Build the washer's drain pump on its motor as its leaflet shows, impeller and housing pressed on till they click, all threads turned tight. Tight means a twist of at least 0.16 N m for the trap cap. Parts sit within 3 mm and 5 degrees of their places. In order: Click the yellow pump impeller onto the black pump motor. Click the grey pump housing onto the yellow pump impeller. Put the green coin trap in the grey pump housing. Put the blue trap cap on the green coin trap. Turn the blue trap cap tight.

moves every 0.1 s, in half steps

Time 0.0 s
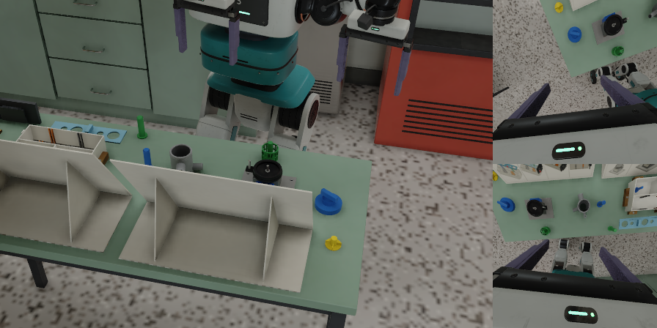C541 R474698576500600500409500542128e416644622 L571703553500600500409500542128e619654607

hold
hold
L503502500
L504504499500500503500
L508504497
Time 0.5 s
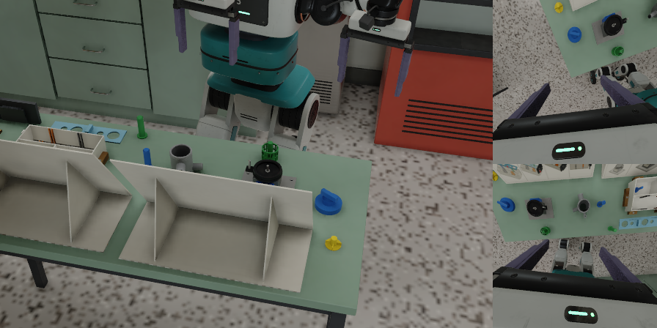C541 R474698576500600500409500542128e416644622 L571704552499600500409499542128e620655607

L513506496500502506500e507512507
L514510497500504506500e510514510
L516514496501504507500e513522507
L517516494500504508500e516528507
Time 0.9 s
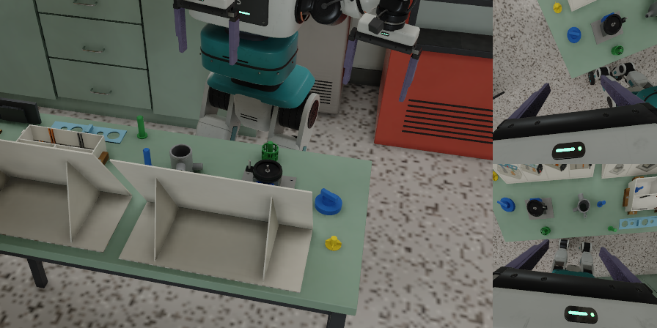C541 R474698576500600500409500542128e416644622 L575706552493600500410494544128e622658609

L518520493500506508500
L516524493500508508500
L514528492500510511500e514538503
L511530492500512511500e514542500
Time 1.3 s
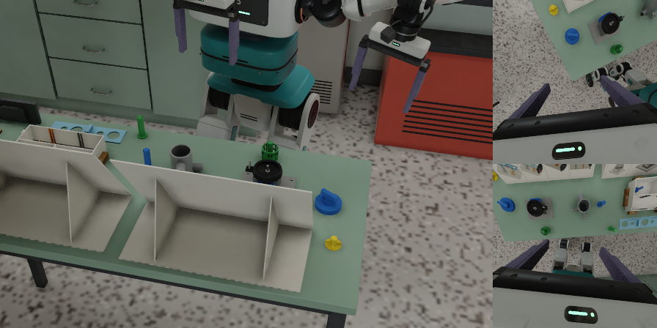C541 R474698576500600500409500542128e416644622 L578711550486599501414488549128e625666610

L507532490500514511500e513546496
L503536489500516511500e510546490
L497538486500518511500e507544487
L492538486499520510500e504544484
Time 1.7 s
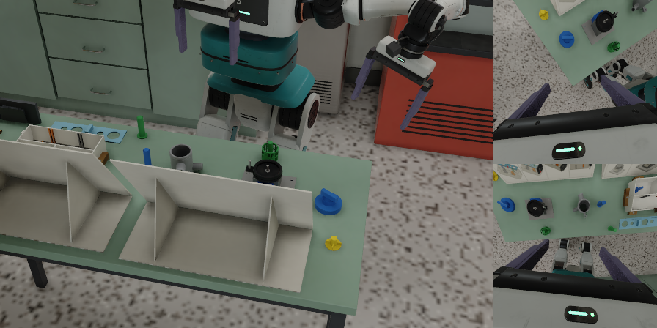C541 R474698576500600500409500542128e416644622 L578720547476597503423479561128e628676609

L487538484497524508500e501546479
L480536483497526508500e497542472
L477534480499528507500e496536470
L475532480497530506500e493530467
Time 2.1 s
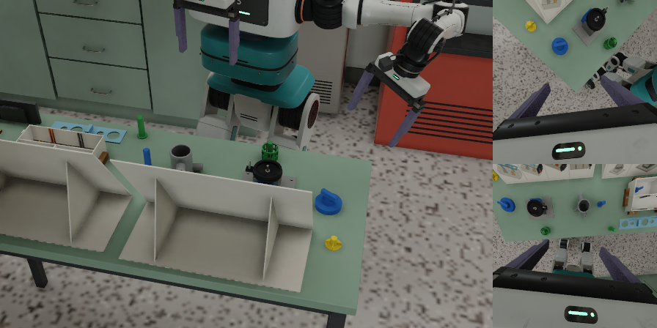C541 R474698576500600500409500542128e416644622 L574728543471595507439476575128e627685603

L473530479494530503500e490522465
L473526479493530501500e487518465
L473520479493532499500
L475516477492532497500
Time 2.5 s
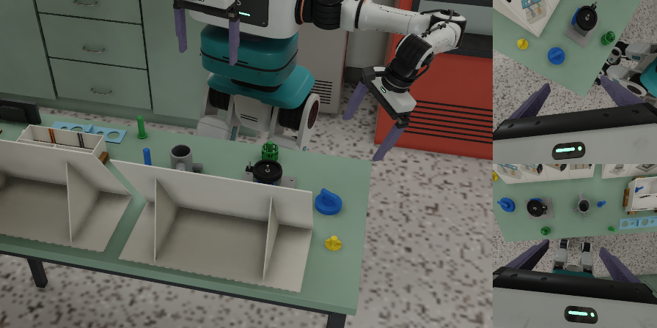C541 R474698576500600500409500542128e416645622 L568733539472596509456479587128e624689595

L479512476490530496500
L483510477492530494500e482498467
Re500494500 L486506477492528491500e483484472
L492502477490526490500e483480477
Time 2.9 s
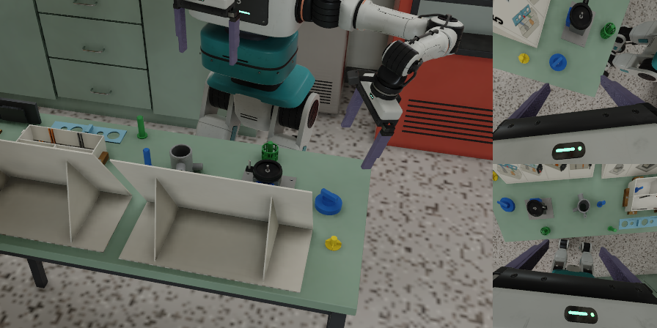C541 R474699576500600500409500542128e416644622 L564735534478597509477486596128e621689588

L496496473489528489500e480474474
Re500498500 L500494472489530486500e482470476
L503492477490522487500e485476482
L507492482492518489500e489480489
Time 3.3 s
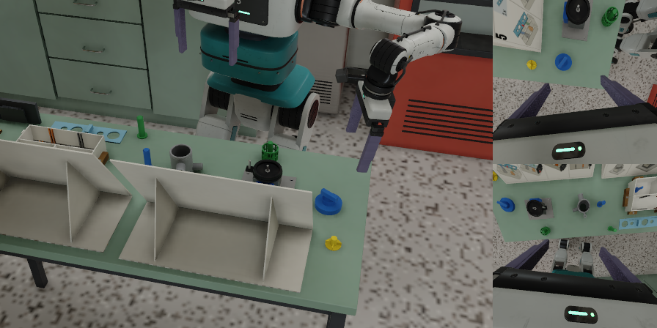C541 R474699576500600500409500542128e416644622 L564734529489599505495495600128e617684583

L510492482494516489500e489478489
L510490484496512490500e490480490
L510490487494510491500e493478496
L511492489494510491500
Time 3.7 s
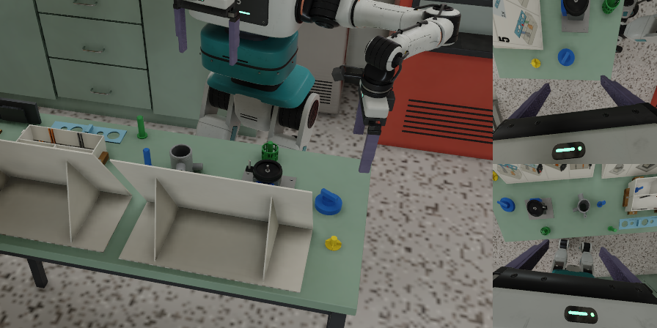C541 R474699576500600500409500542128e416644622 L567731525497600502505499600128e615679582

L509492492496508493500
L507494493499504496500
L504496496499502499500
L501500499499502499500
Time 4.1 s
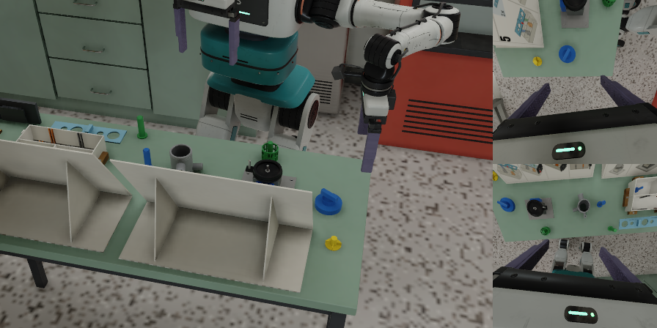C541 R474698576500600500409500542128e416644622 L568730524499600500508500600128e615678581

L500500500
hold
hold
L494506486500500500460e493484496
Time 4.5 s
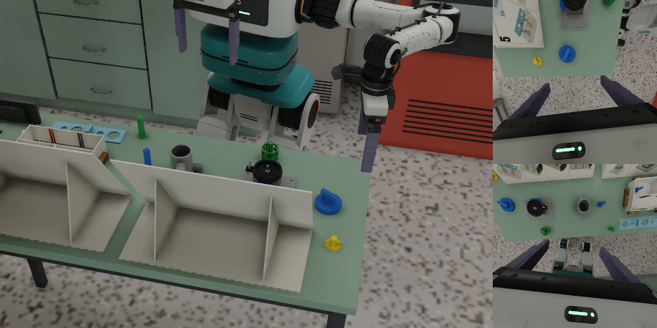C541 R474698576500600500409500542128e416644622 L568731524500600500508500600128e615678581

L486512469500500503460e483478486
L473518448500500506460
L465528428501500507500
L456536408500500511460e438494440
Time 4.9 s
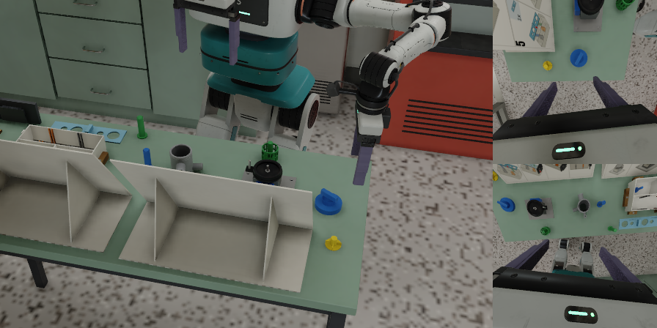C541 R474698576500600500409500542128e416644623 L562735511496600502509499600081e607672574

L451542399499498513460
L454548405499498513461
L456552416499500513500
L468558439497500511500
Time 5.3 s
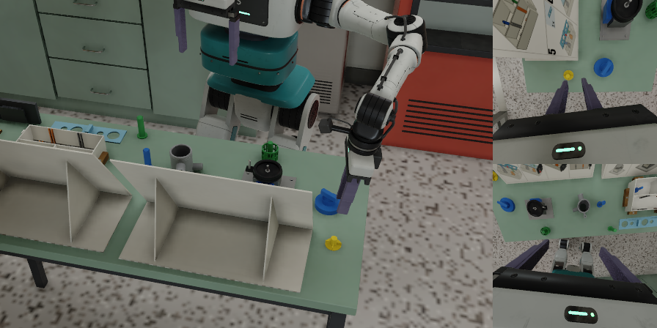C541 R474698576500600500409500542128e416644623 L552746492487599503508499600034e590675561

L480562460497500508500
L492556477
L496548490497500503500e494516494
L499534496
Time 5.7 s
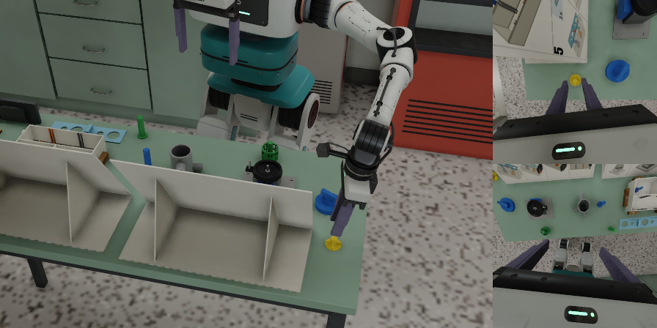C541 R474698576500600500409500542128e416644622 L550757488483599502508500600034e585681557

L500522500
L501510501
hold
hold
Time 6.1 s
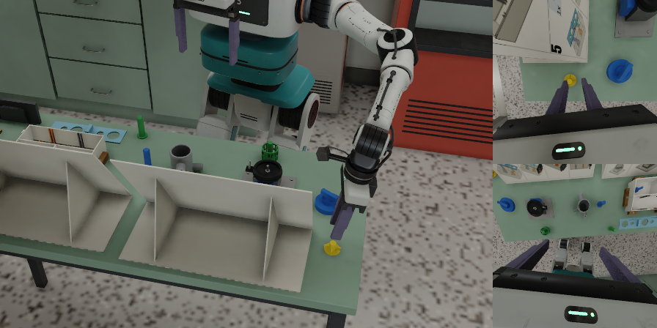C541 R474698576500600500409500542128e416644622 L550760488483599501508500600034e585682557

hold
hold
L497508494
L496518490
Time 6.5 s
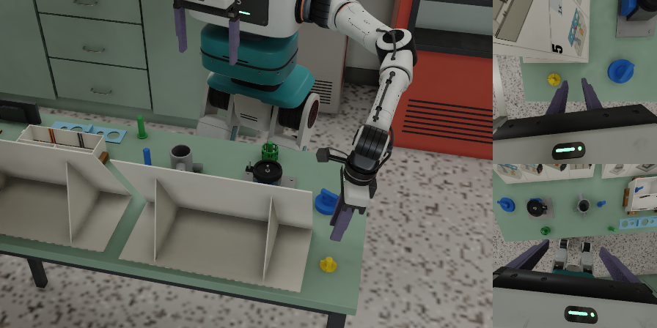C541 R474698576500600500409500542128e416644622 L550761487483599501508501600034e585682557

L496530490
L497534492
L499530496
L500520497500500500466
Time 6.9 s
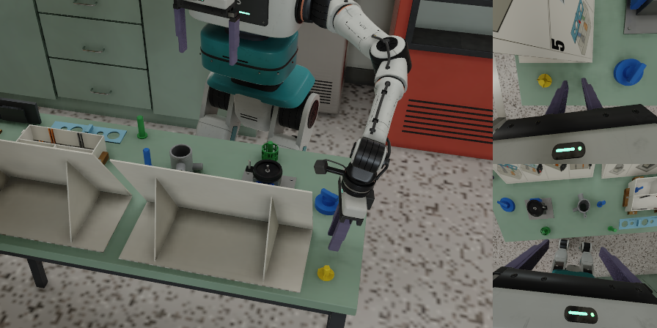C541 R474698576500600500409500542128e416644622 L549767486483599501508500600034e582686555

L500510500
hold
L500502500
hold
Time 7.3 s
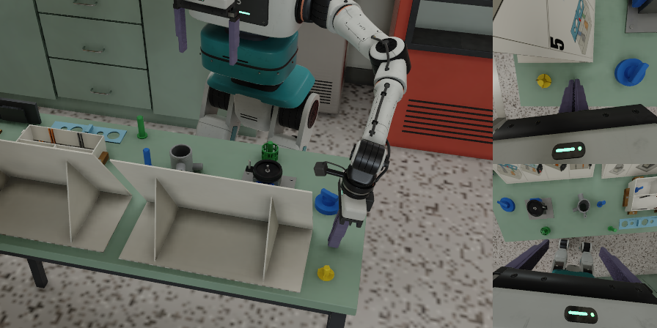C541 R474698576500600500409500542128e416644622 L549768485483599501508500600000e581687555

hold
hold
hold
hold
L500500500500500500534
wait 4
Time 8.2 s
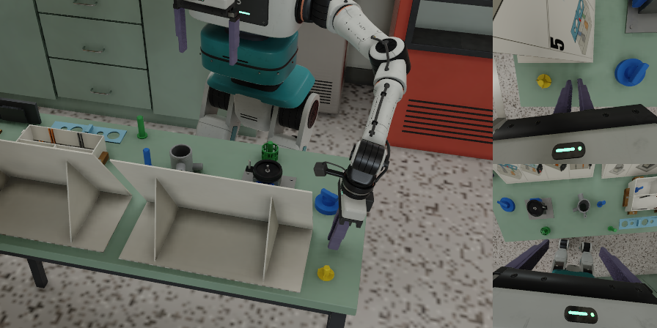C541 R474698576500600500409500542128e416644622 L549768485483599501508500600025e581687555

hold
hold
hold
L500494500
L501482501
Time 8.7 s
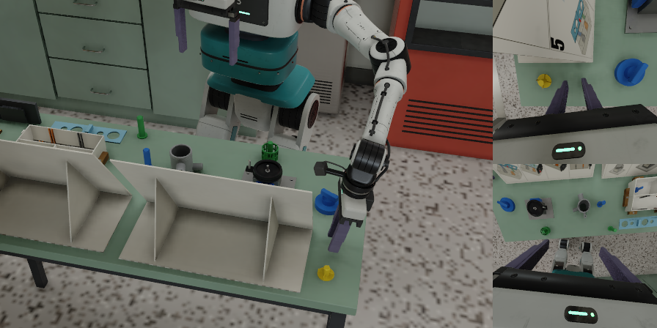C541 R474698576500600500409500542128e416644622 L549768485483599501508500600034e581687555

L500472500
L500466500
L500468500
L500478500
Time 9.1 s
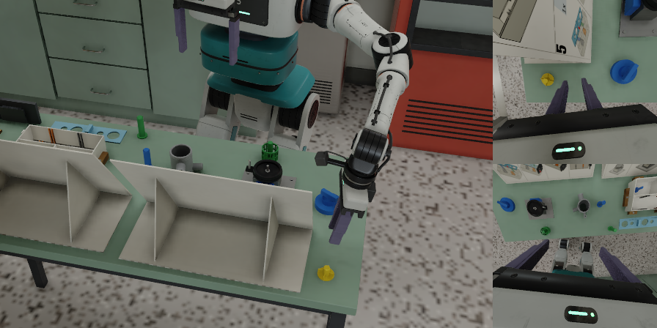C541 R474698576500600500409500542128e416644622 L549761486483599501508500600034e582684556

L500488500
hold
hold
hold
L500490500e497488500
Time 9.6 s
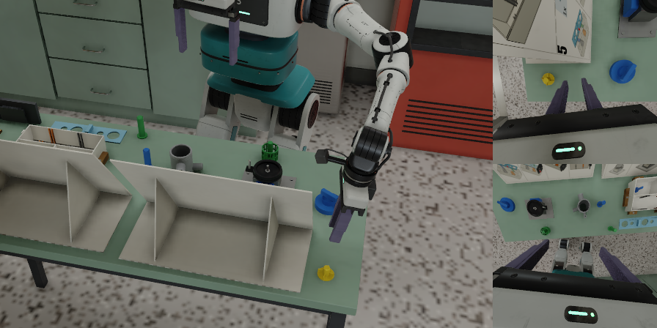C541 R474698576500600500409500542128e416644622 L549760486483599501508500600034e583683556

L500476500
L500454500
L503442500501500496500
L504438499500500489500
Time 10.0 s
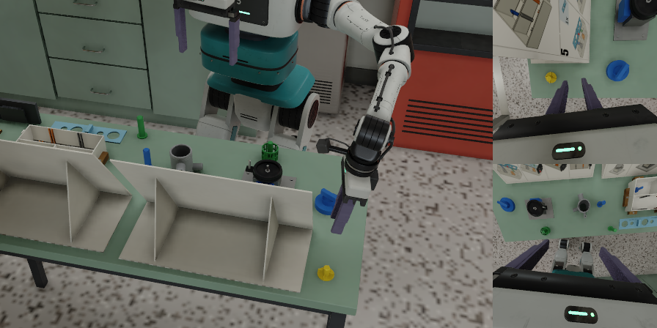C541 R474698576500600500409500542128e416644622 L550751486484599501508500600034e582679556

L503442500499500484500
L503452500500500483500
L506462500500500483500
L504476499499500487500
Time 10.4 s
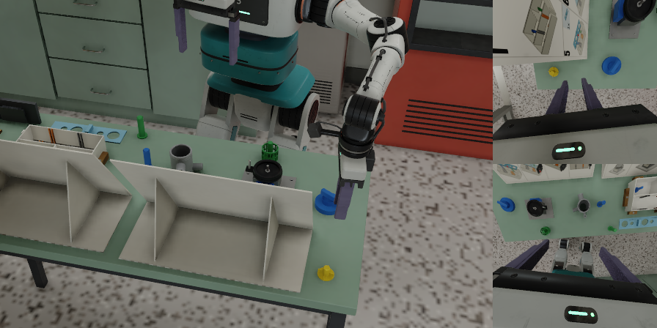C541 R474698576500600500409500542128e416644622 L550740485496600501508500600034e578673556

L503486500499500493500
L501492501
L500498500500500497500
hold
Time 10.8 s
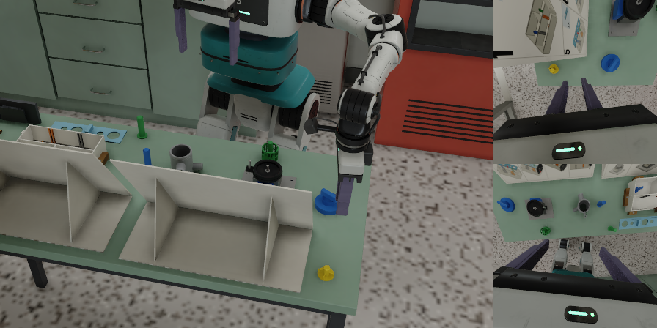C541 R474698576500600500409500542128e416644622 L551738486500600500508500600034e577672556

hold
L500500500 B500500501
B500500508
B499500522
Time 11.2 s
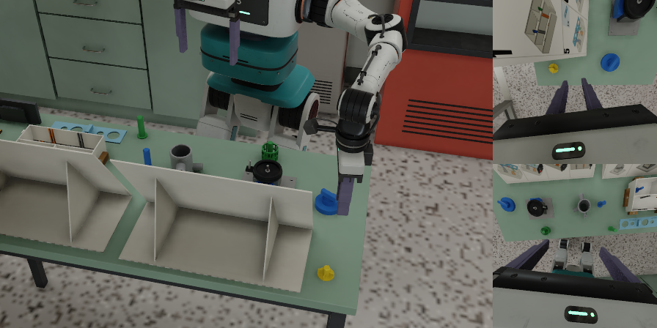C541 R475698576500600500409500541128e417644622 L552738486500600500507500600034e578672556

L503500500 B498500537
B497500550
R503500500 L504500501 B496500560
R503500500 B495500567
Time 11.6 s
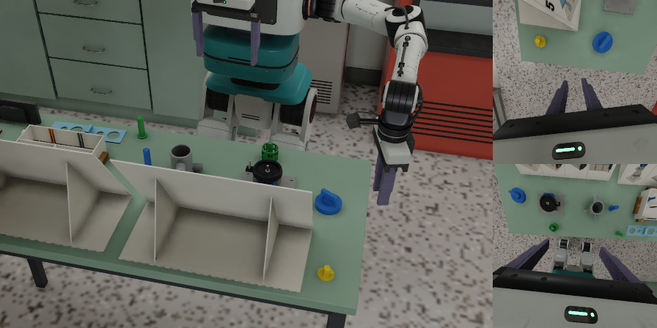C541 R488698574500600500404500528128e424644611 L578738496500600500493500600034e593672569

L501500501 B496500570
B496499570
L500500500 B496499565
B496500557
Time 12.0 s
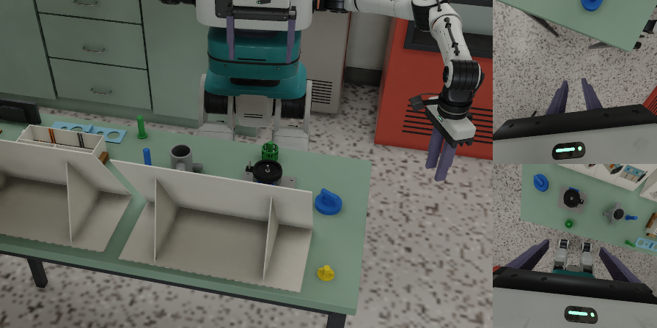C541 R507698574500600500400500509128e438644597 L609738514500600500474500597034e612672592

B497500546
L499500499 B498500533
L497500497 B500500518
R496500499 L494500497 B504500500
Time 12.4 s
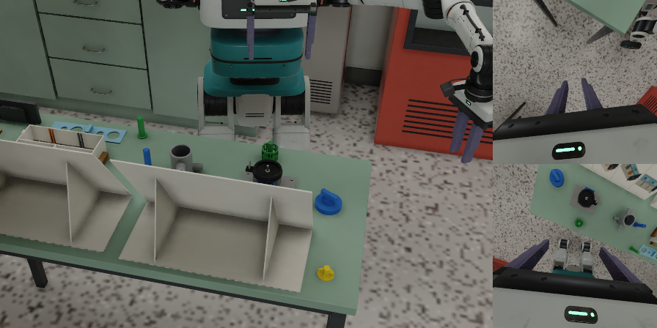C541 R519698576500600500400500496128e446644591 L628738530500600500462500593034e619672605

B516500481
B531499464
L497504492 B544498450
L496504493e492494494 B551497443
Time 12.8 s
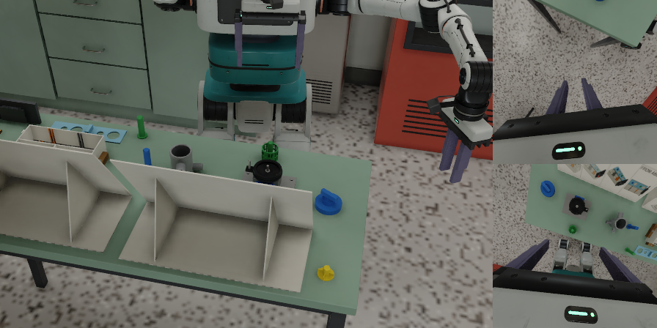C541 R509698563500600500400500506128e438644585 L613738507500600500471500596034e612672582

R496500499 B551498443
L500496500500500500500 B544498451
B530499465
L504498504 B514499484
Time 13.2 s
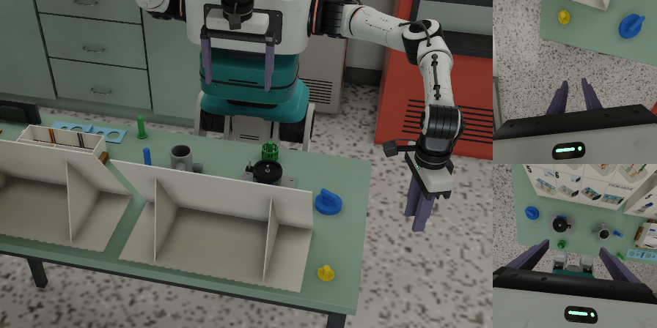C541 R493699545500600500402500520128e426644577 L588738474500600501485499599034e596671547

R506498506 L507498507
hold
hold
hold
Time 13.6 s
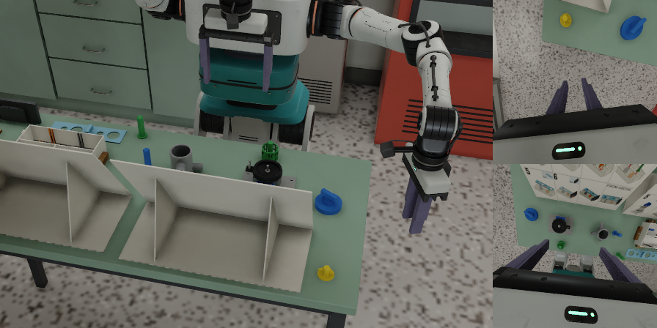C541 R492698544500600500402500521128e426644577 L587738473500600500486500599034e596671547

hold
hold
R486500506 L486502497501504501500
R469500511 L466506494500508503500
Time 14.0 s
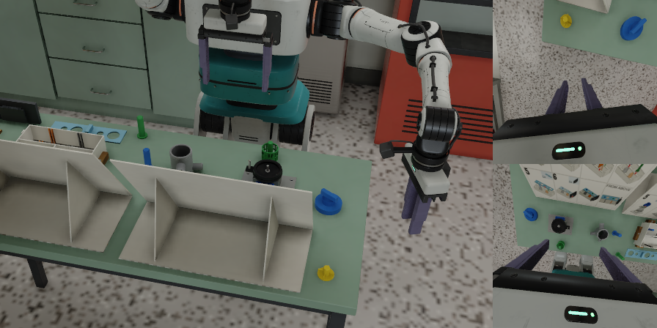C541 R492698544500600500402500521128e424644577 L586738472500600500487500599034e595672546

R443500520 L438510491501516504500
R421500528 L414512487501522507500
R408500532e415506536 L393516483501530510500
R407500534e418508542 L384520483503538511500
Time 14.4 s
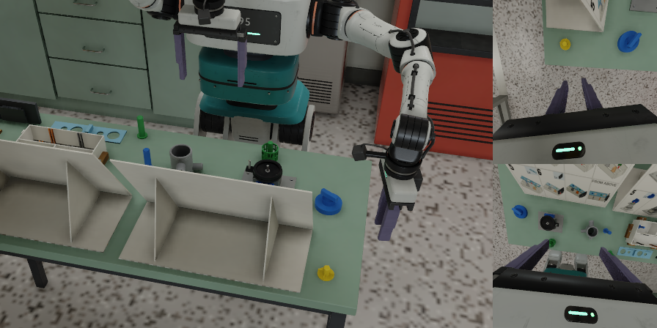C541 R475698550501600499402501521128e409645583 L568741469495600502504498600034e587674541

R415500531e428512541 L390526483501538513500
R426498525e442512535 L402534484500536514500
R442498521 L428546487500530511500
R455500517 L452556491500522508500
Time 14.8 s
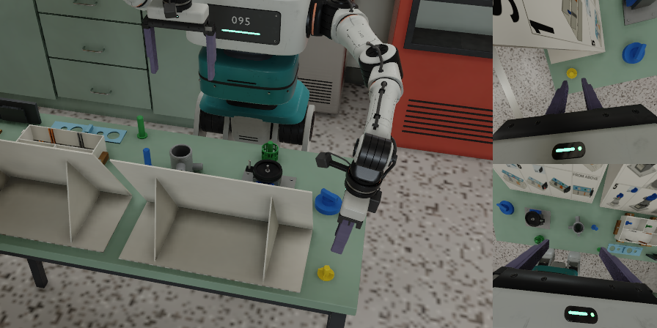C541 R459698556501600499402501521128e394648591 L547748466487599506531498595034e570681536

R469500511 L476554496499514507500
R482500507 L490546499499508504500
L499534499
R497500500501500501500 L499522499
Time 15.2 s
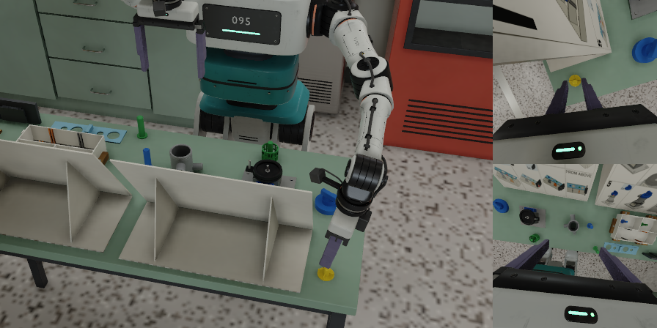C541 R455698558500600500402501521128e391650594 L543759466484598507538500593034e567688535

hold
L501502499
hold
hold
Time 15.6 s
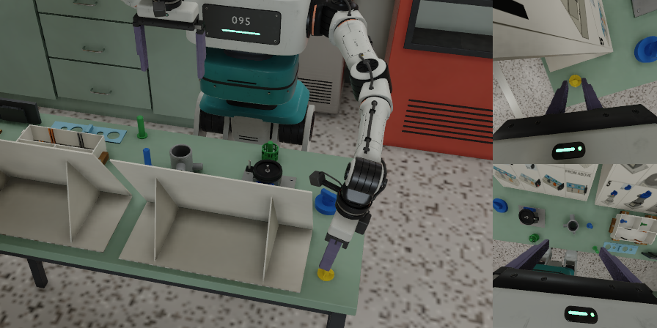C541 R454698558500600500402500521128e391650593 L543760466484598507538500593034e567688535

L500508500
L501518499
L501530499
L500534500
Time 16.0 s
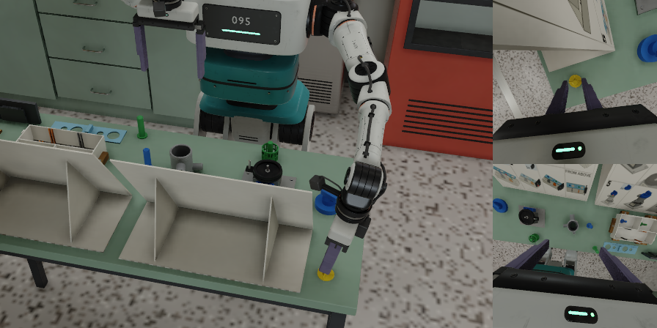C541 R454698558500600500402500521128e391650593 L543764465484598507538500593034e566690535

L500528500
L500518500500500500466
L500510500
hold
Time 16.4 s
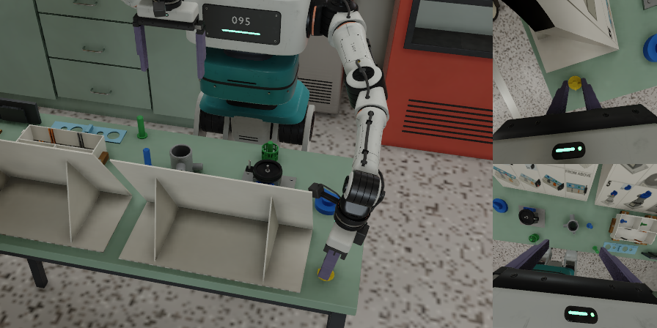C541 R454698558500600500402500521128e391650593 L543768466484598507538500593021e566693535

L501502499
hold
hold
hold
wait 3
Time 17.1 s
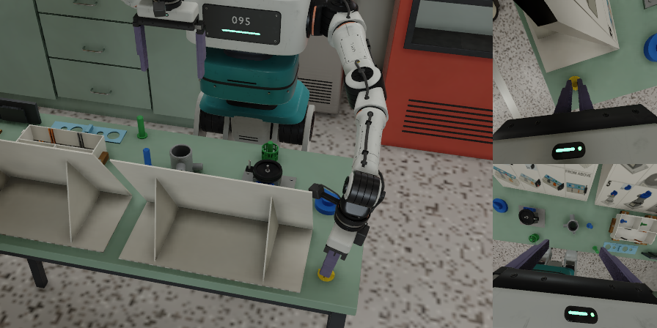C541 R454698558500600500402500521128e391650593 L543768465484598507538500593014e565693535

L499502501
hold
L501502501
hold
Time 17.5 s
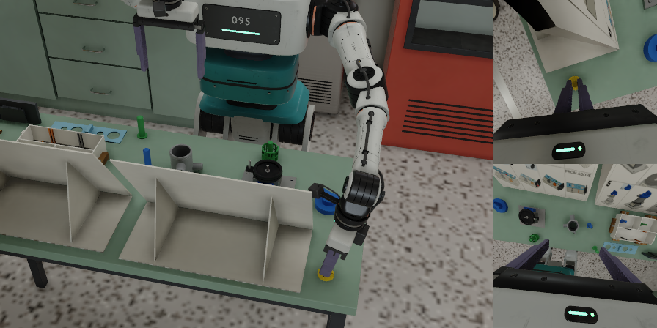C541 R454698558500600500402500521128e391650593 L543768466484598507538500593014e566693535

hold
L500488500
L500468500
Re500502500 L499438499e513458501
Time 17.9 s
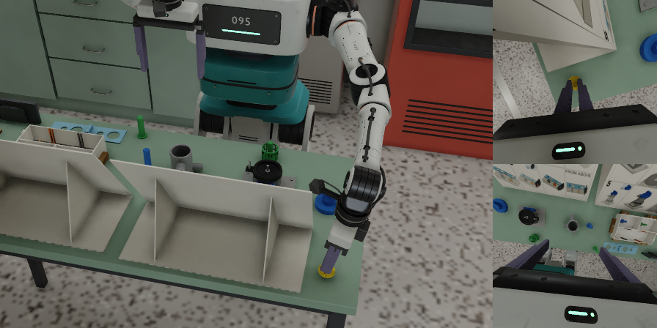C541 R454698558500600500402500521128e391650593 L544765466484598507538500593014e567691535

L500416503
L513402518500498500500
L525406537
L538436558501496501500e603444539
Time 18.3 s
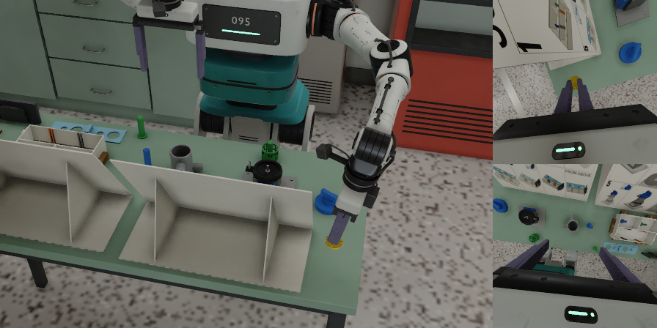C541 R454698558500600500402500521128e391650593 L547744471484599505536501593014e578678538

L545470574501496501500e610460548
L541490589503494500500
L527496603503494500500
L494500607503492500500
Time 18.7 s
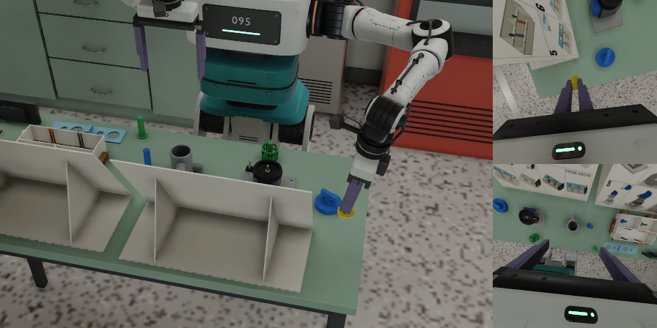C541 R454698558500600500402500521128e391650593 L554741491484599504532501595014e602672550

L454500602501490501500e545488540
L428500592503490500500
L418502587504490501500
L413502583503490503500
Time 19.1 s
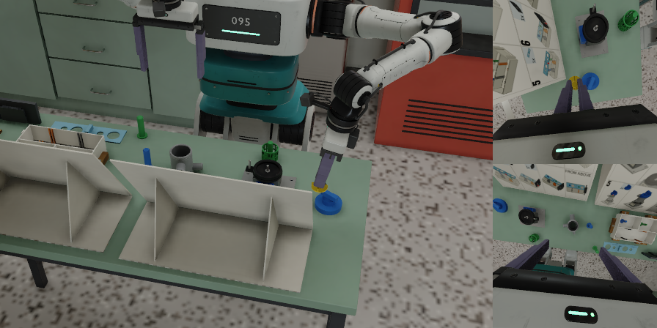C541 R454698558500600500402500521128e391650593 L539741511483599504524500597014e608670556

L412500582501492501500e483482491
L415500582503494500500e472474486
L421502576503494500500e470476484
L430504566501494501500e466482483
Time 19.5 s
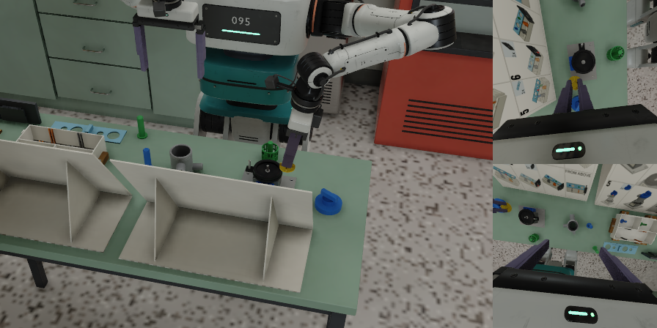C541 R454698558500600500402500521128e391650593 L521741528484599503519500598014e603665553

L440506556501496501500e466484483
L452512545501498501500
L466522531501498501500
L482524518
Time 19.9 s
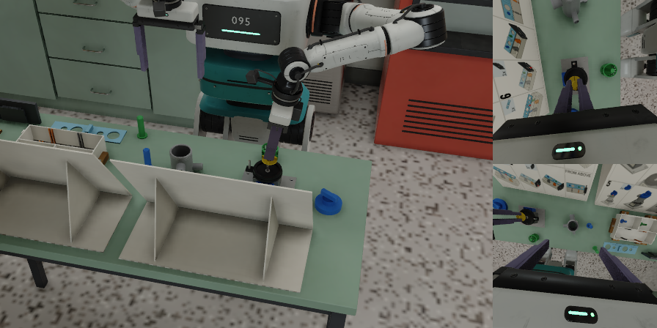C541 R454698558500600500402500521128e391650593 L513744536483599503517500599014e596663550

L493522507
L499516501
L500510500
hold
